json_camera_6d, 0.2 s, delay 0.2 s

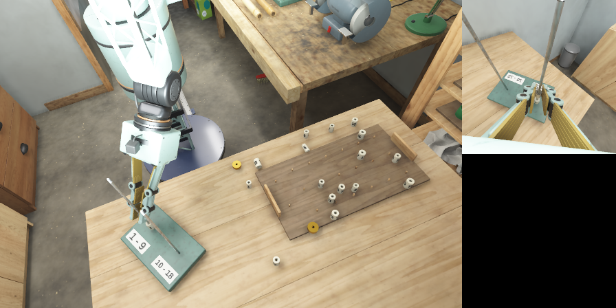R -243 156 767, -21 93 29, -89 -31 34, 16. Camera 805, -12 -57 -81
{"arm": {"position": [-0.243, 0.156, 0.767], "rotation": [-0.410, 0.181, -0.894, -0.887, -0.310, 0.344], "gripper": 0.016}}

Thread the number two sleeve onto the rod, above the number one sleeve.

{"arm": {"position": [-0.239, 0.172, 0.790], "rotation": [-0.409, 0.183, -0.894, -0.888, -0.306, 0.344], "gripper": 0.000}}
